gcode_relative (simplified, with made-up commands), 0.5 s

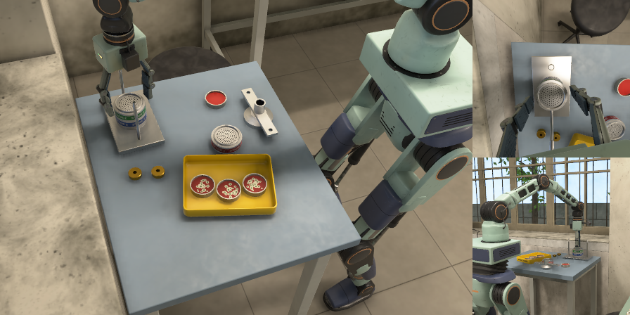R 655 -172 82, 0 0 -100, -95 -31 0, 90. Base. Camera 733 699 929, -24 -58 -78, -95 32 5

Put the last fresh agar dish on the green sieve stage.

G91 G1 X-61.6 Y-4.5 Z36.0 A-0.1 B-0.1 C0.0 S70.5
